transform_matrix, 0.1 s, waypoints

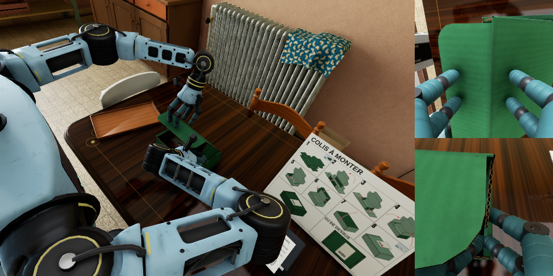R 469 -40 114, 75 3 -66, 9 -99 5, 0, tips 19 -3 130, 19 9 131, -19 6 130, -19 -4 131. L 489 90 195, -37 -1 -93, 93 4 -37, 55, tips 19 36 131, 19 -36 131, -19 -35 131, -19 36 131. Base. Camera 125 -350 715, 53 44 -72, 73 -67 13
right matrix: 0.652 0.087 0.753 0.469 0.096 -0.995 0.032 -0.040 0.752 0.051 -0.657 0.114; gripper: 0.000; thumb: 0.019 -0.003 0.130; index: 0.019 0.009 0.131; middle: -0.019 0.006 0.130; ring: -0.019 -0.004 0.131
left matrix: -0.040 0.927 -0.374 0.489 0.999 0.038 -0.013 0.090 0.002 -0.374 -0.928 0.195; gripper: 0.055; thumb: 0.019 0.036 0.131; index: 0.019 -0.036 0.131; middle: -0.019 -0.035 0.131; ring: -0.019 0.036 0.131
base: 0.000 0.000 0.000

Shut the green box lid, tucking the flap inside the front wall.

right matrix: 0.655 0.089 0.750 0.469 0.098 -0.995 0.032 -0.040 0.749 0.053 -0.660 0.114; thumb: 0.019 -0.004 0.130; index: 0.019 0.011 0.131; middle: -0.019 0.007 0.130; ring: -0.019 -0.006 0.131
left matrix: -0.040 0.926 -0.374 0.489 0.999 0.038 -0.012 0.089 0.003 -0.374 -0.927 0.189; gripper: 0.056; thumb: 0.019 0.037 0.130
